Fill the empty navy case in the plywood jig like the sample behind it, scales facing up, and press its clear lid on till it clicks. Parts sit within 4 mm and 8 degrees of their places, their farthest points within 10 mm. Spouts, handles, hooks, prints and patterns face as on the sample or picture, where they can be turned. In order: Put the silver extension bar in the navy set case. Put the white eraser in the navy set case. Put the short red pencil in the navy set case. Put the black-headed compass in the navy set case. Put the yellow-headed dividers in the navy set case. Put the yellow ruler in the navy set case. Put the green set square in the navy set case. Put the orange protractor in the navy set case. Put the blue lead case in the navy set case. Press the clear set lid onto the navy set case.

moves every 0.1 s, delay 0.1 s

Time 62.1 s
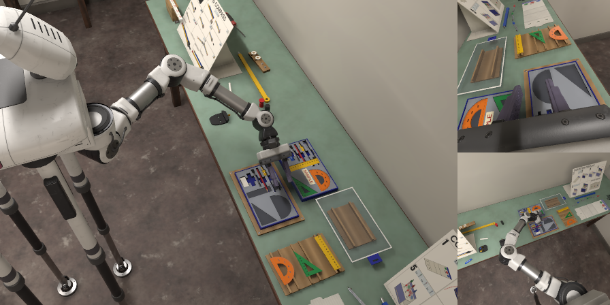C551 R546827469530555422407500464042e450757540

R529500454e533497470
R529500454501499500500e533499467
R529502455501498501500
R529504454
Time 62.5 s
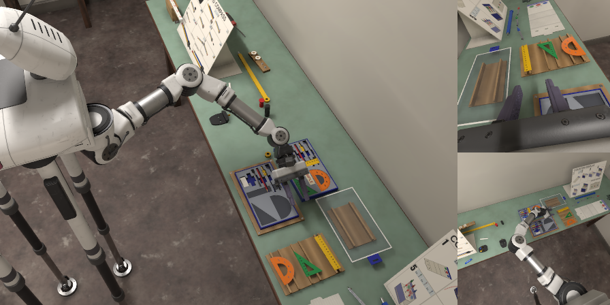C551 R559827449531556423407500463042e464757527

R529505454501498500500
R526511460
R520520470
R512524482
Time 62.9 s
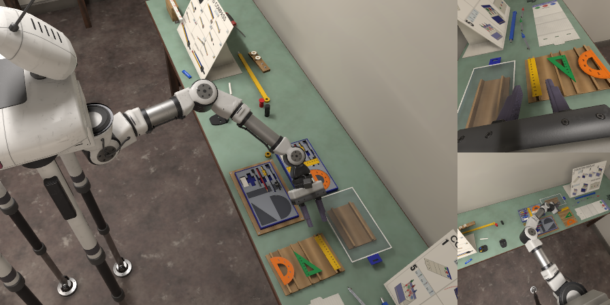C551 R571830430532557425408500461042e476761511

R505520492
R501512498
R500505501
hold
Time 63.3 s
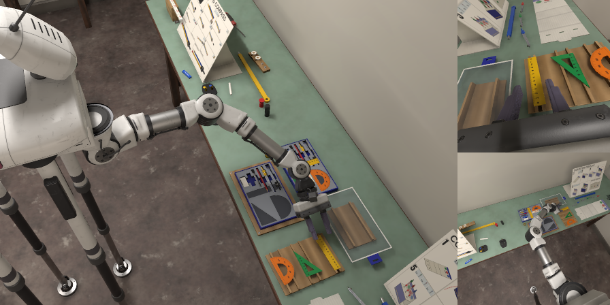C551 R574838425533557425408500460042e479768505

hold
R500500500
R501502498
R502505494
R503509489500499500500
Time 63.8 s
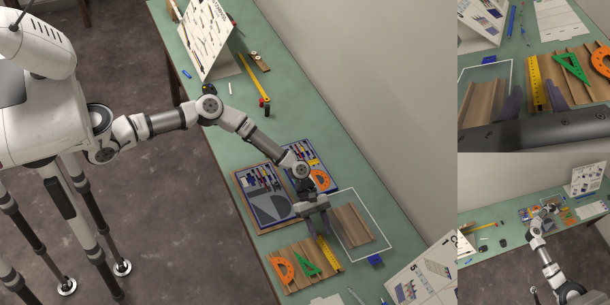C551 R574838425533557425408500460042e480768504

R503511487
R503512489
R502510495
R500507499
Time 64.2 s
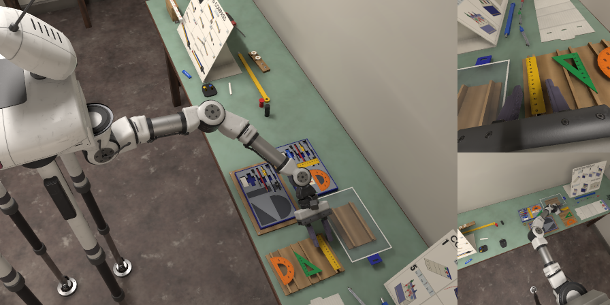C551 R575843420533557425409500459042e481772500

R500504501
hold
hold
R500499500501500500478
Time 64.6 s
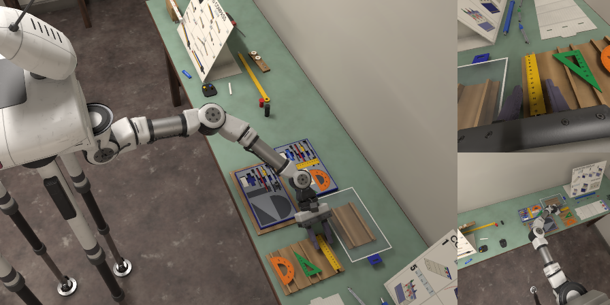C551 R576845420533557425409500459042e481774499

hold
R500500500500500500500
hold
R500500500
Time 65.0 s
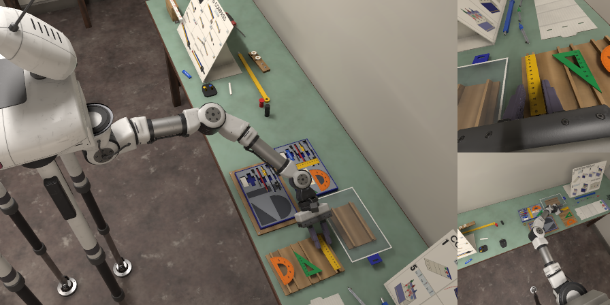C551 R576844420533558425409500459024e481773499

hold
R500500500500500500496
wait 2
R500494500500500500508
R500486500e501487502
R498473502500498500500e499473508
R495464505500496500500
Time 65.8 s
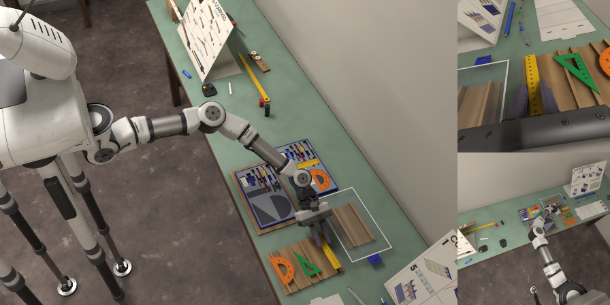C551 R576842420533557425409500459023e481771500

R488467513500490500500
R482478520500485500500
R478488523500482501500
R478495524500481501500
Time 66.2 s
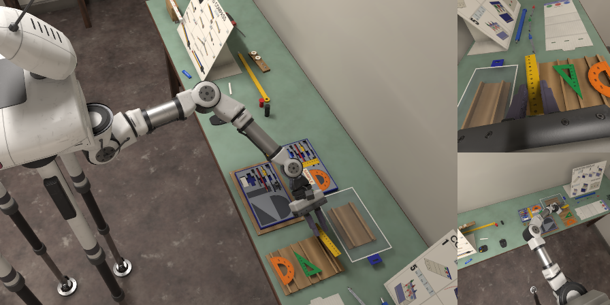C551 R571829425544557431415501447024e477755509

R478498524500481500500
R478498524500481500500
R478499524500481500500
R478499525500481500500
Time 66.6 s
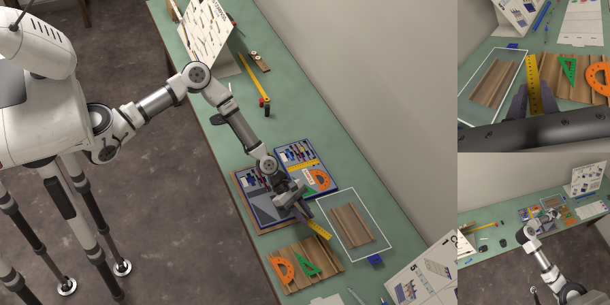C551 R561827435561557445433500425024e470741517

R478499525500481500500e487488511
R478499525500481500500e486498516
R477500524500481500500e486507519
R478501523500481500500e487513520
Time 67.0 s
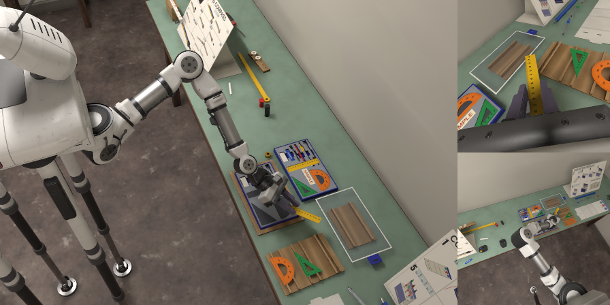C551 R552827446574557465457500410024e464736521

R478501524501481500500e489511517
R478501524501481500500e493506510
R477502524500481500500e496504505
R477503524500481500500e497505505
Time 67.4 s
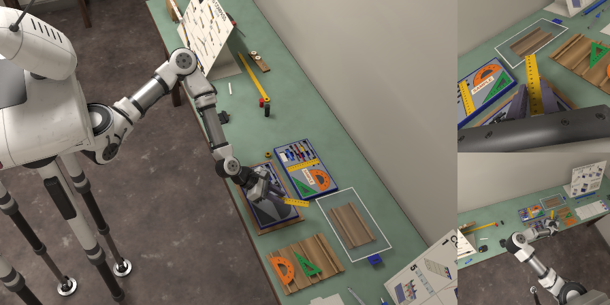C551 R542827456581557487484500401024e459740528

R478503525500481500500e498506504
R478503524501481500500
R477504524501481500500
R478508523500482500500
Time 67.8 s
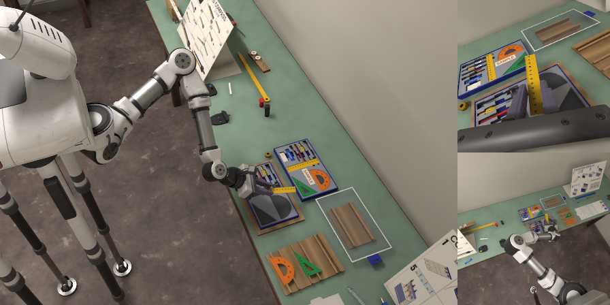C551 R532828467582557510512500401024e458742530

R482519520500485500500
R487529514501488500500
R493527507
R497518502500498500500
